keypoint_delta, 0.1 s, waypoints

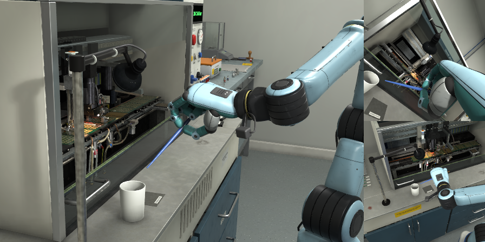R 7 275 949, -46 74 50, -74 -63 24, 0, tips 21 44 128, 23 64 130, 8 54 75, -12 51 67, -26 49 61. Camera 1353, 1 26 96, 100 -3 0

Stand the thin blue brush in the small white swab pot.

R486501474525499519524500520t501506497i501495497m500500500r500500500l501500500
